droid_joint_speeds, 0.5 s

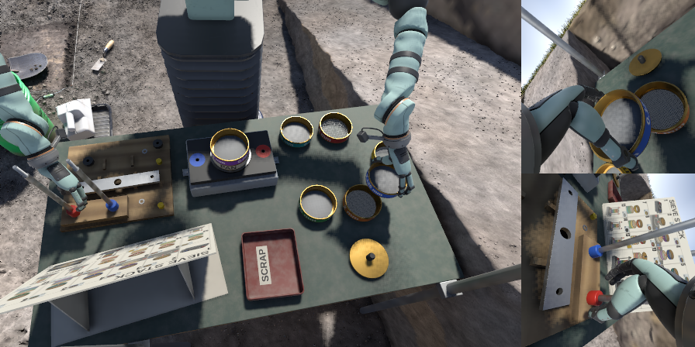R joints 78 65 -117 80 50 4 17, 557 -353 796, 28 -22 -93, 60 80 0, 55, tips 13 6 104, 17 74 105, 4 73 105. L joints 33 70 -44 85 55 -59 80, 523 485 821, 0 0 -100, -87 -49 0, 81, tips 13 20 98, 18 -95 102, 3 -93 103. Torso joints 269. Base. Camera 900 89 1587, -46 6 -89, 4 100 4

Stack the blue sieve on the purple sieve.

[0.00, 0.00, 0.00, 0.00, 0.00, 0.00, 0.00, 0.32, 0.000, 0.000, 0.000, 0.000, 0.000, 0.000, 0.000, 0.000, 0.000, 0.00, -0.05, 0.00, 0.67, -0.08, -0.52, 0.42, 0.00, 0.000, 0.000, 0.000, 0.000, 0.000, 0.000, 0.000, 0.000, 0.000, 0.000, 0.000, 0.000, 0.000]
